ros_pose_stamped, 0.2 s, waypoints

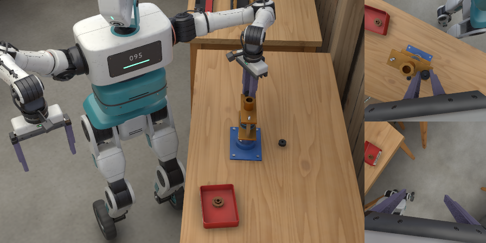R 472 -407 1193, 0 0 -100, 0 -100 0, 128. L 358 347 1030, 0 0 -100, -100 -4 0, 28. Camera 1532 -491 2301, -64 31 -70, 45 89 -2
right_pose: {position: {x: 0.4721, y: -0.4073, z: 1.1931}, orientation: {x: -1.000, y: 0.000, z: 0.000, w: 0.000}}
right_gripper: {position: 0.1280}
left_pose: {position: {x: 0.3583, y: 0.3472, z: 1.0299}, orientation: {x: 0.721, y: -0.693, z: 0.001, w: 0.001}}
left_gripper: {position: 0.0285}

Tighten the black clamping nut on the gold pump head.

right_pose: {position: {x: 0.4721, y: -0.4070, z: 1.1932}, orientation: {x: -1.000, y: 0.007, z: 0.000, w: 0.000}}
left_pose: {position: {x: 0.3584, y: 0.3481, z: 1.0312}, orientation: {x: 0.360, y: -0.933, z: 0.000, w: 0.001}}
left_gripper: {position: 0.0000}
